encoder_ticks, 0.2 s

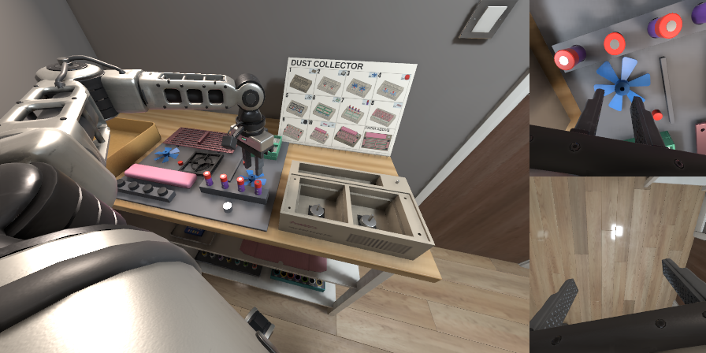R joints -17 121 23 80 -61 98 -128, 398 -479 1091, 0 0 -100, 77 64 0, 110. L joints 97 70 -100 112 91 -85 36, 399 317 883, 0 0 -100, 11 99 0, 35. Torso joints 350. Base. Head 37 44. Camera 105 50 1227, 57 44 -69, 61 -79 0
1854,3420,2309,2954,1350,3163,596,110,3149,2839,907,3321,3078,1079,2458,35,350,0,0,2048,2474,2548

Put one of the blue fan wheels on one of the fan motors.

1855,3420,2309,2955,1349,3163,596,110,3125,2850,897,3317,3056,1103,2446,35,350,0,0,2048,2474,2548
